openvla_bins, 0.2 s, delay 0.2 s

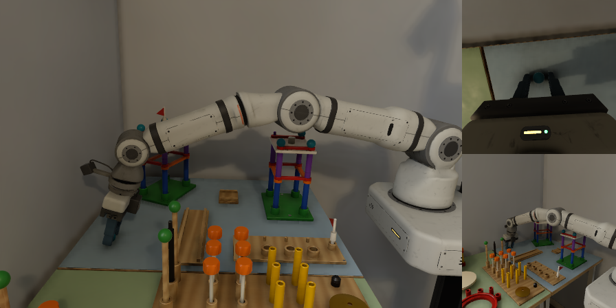R -283 190 798, -31 91 28, 0 -29 96, 37. Camera 433, 4 -96 -29

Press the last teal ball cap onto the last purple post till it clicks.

128 128 128 128 128 128 1
